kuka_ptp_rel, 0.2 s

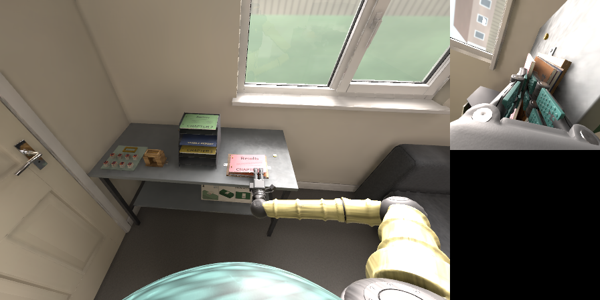R joints 42 56 92 112 138 -82 17, 721 -324 48, 95 -30 -4, -7 -8 -99, 6. Torso joints 694. Base. Head -11 43. Camera 131 -17 808, 72 -14 -68, -19 -98 0

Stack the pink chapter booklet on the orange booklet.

PTP_REL {A1 -0.01, A2 -0.08, A3 0.04, A4 -0.03, A5 0.14, A6 -0.14, A7 -0.05}
GRIP(0.0)
